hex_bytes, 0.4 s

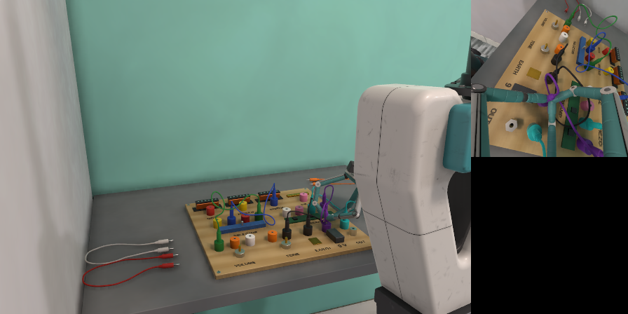R 221 487 896, -63 77 -11, -18 -1 98, 4, tips 0 -11 163, 7 6 167, -1 6 167. Base. Camera 516, 0 31 95, 100 1 0

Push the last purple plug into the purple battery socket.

7FB7F47FD82178481CFFF80078285C8BB86B875746881874800800800
